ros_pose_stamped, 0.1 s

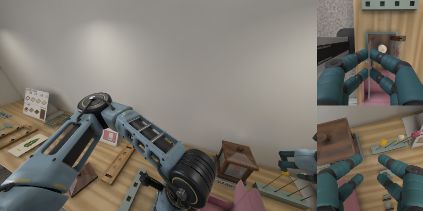R 507 -341 1140, 45 -11 -88, -24 -97 0, 23, tips 19 -19 131, 19 20 131, -19 20 131, -19 -20 131. L 248 59 1103, -3 22 -97, 100 0 -3, 0, tips 19 4 130, 19 -8 131, -19 -7 130, -19 5 130. Base. Head 21 30. Camera 138 30 1522, 81 31 -51, 35 -94 0
right_pose: {position: {x: 0.5067, y: -0.3413, z: 1.1399}, orientation: {x: 0.964, y: -0.115, z: 0.239, w: 0.029}}
right_gripper: {position: 0.0235}
right_thumb: {thumb_x: 0.0190, thumb_y: -0.0195, thumb_z: 0.1310}
right_index: {index_x: 0.0186, index_y: 0.0202, index_z: 0.1309}
right_middle: {middle_x: -0.0186, middle_y: 0.0200, middle_z: 0.1308}
right_ring: {ring_x: -0.0186, ring_y: -0.0197, ring_z: 0.1309}
left_pose: {position: {x: 0.2477, y: 0.0587, z: 1.1028}, orientation: {x: -0.704, y: -0.701, z: -0.068, w: 0.091}}
left_gripper: {position: 0.0000}
left_thumb: {thumb_x: 0.0187, thumb_y: 0.0044, thumb_z: 0.1301}
left_index: {index_x: 0.0186, index_y: -0.0076, index_z: 0.1306}
left_middle: {middle_x: -0.0186, middle_y: -0.0072, middle_z: 0.1302}
left_ring: {ring_x: -0.0186, ring_y: 0.0050, ring_z: 0.1299}
base: {forward: 0.0000, left: 0.0000, turn_left: 0.000}
head: {pan: 0.362, tilt: 0.528}

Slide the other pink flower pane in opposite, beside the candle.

right_pose: {position: {x: 0.5067, y: -0.3414, z: 1.1400}, orientation: {x: 0.964, y: -0.115, z: 0.239, w: 0.029}}
right_gripper: {position: 0.0236}
right_thumb: {thumb_x: 0.0190, thumb_y: -0.0197, thumb_z: 0.1311}
right_index: {index_x: 0.0186, index_y: 0.0197, index_z: 0.1310}
right_middle: {middle_x: -0.0186, middle_y: 0.0203, middle_z: 0.1309}
right_ring: {ring_x: -0.0186, ring_y: -0.0200, ring_z: 0.1310}
left_pose: {position: {x: 0.2480, y: 0.0588, z: 1.0964}, orientation: {x: -0.704, y: -0.701, z: -0.068, w: 0.091}}
left_thumb: {thumb_x: 0.0187, thumb_y: -0.0207, thumb_z: 0.1131}
left_index: {index_x: 0.0186, index_y: 0.0312, index_z: 0.0984}
left_middle: {middle_x: -0.0186, middle_y: 0.0303, middle_z: 0.1000}
left_ring: {ring_x: -0.0186, ring_y: -0.0300, ring_z: 0.1019}
base: {forward: -0.0001, left: -0.0001, turn_left: 0.000}
